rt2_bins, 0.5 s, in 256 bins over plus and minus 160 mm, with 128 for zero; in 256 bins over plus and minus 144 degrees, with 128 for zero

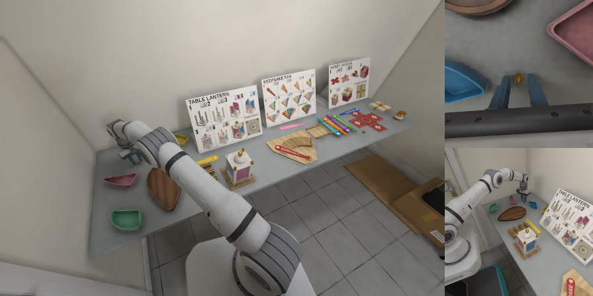R 660 432 27, 0 -1 -100, -58 81 0, 26. Base. Head -14 47. Camera 2 131 736, 66 -17 -73, -24 -97 0

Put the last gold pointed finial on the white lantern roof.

0 128 127 117 128 128 128 194 128 128 128 128 128
